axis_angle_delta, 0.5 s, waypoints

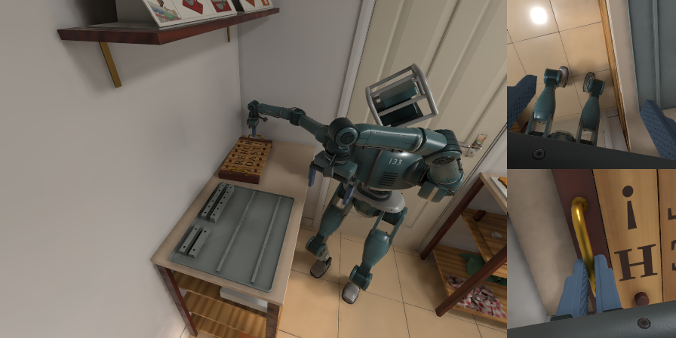R 3 -811 79, -2 0 -100, 87 49 -2, 9. L 480 -33 359, 0 0 -100, 0 -100 0, 110. Base. Camera 1024 170 854, -57 -56 -60, -69 72 -1

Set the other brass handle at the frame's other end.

right position: 0.0 -0.1 -0.1; gripper: 2.0
left position: 0.0 0.0 0.0
base: 0.0 0.0 0.0
